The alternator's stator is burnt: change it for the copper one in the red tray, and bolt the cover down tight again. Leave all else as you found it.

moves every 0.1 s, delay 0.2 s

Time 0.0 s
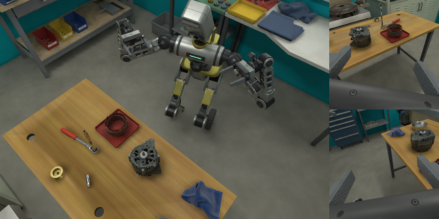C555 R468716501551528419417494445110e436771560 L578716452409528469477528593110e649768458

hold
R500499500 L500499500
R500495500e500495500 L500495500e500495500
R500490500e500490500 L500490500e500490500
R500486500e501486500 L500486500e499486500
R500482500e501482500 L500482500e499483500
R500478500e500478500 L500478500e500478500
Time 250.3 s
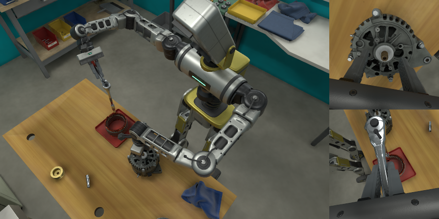C555 R426700439536576446416501446013e458675517 L476756368500600500537500593052e538698331

L475500499500482500500
L475501499500483500500
L477501499500484500500
L483501499500488501500
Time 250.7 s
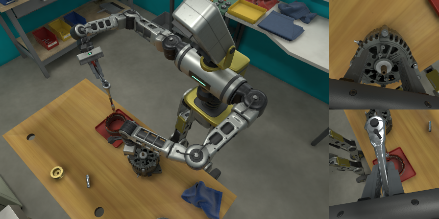C555 R426700439536576446416501446013e458675517 L466754368500600500515500599052e531697337

L489500499500492501500
L495500499
hold
hold
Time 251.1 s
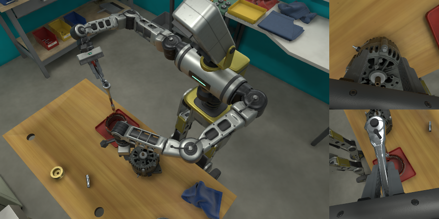C555 R426700439536576446416501446013e458675517 L458754367500600500496500600052e527696344

L500505500500500500468
L499511500
L499515501
L500515500
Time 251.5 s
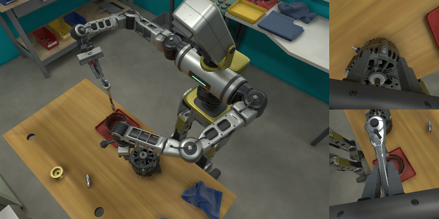C555 R426700439536576446416501446013e458675517 L458756367500600501495499600032e526696344

L500513500
L500509500
L500505500
hold
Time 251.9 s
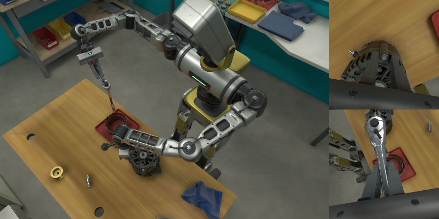C555 R426700439536576446416501446013e458675517 L457762367500600501495499600020e526699346

hold
hold
L500499500500500500480
hold
hold
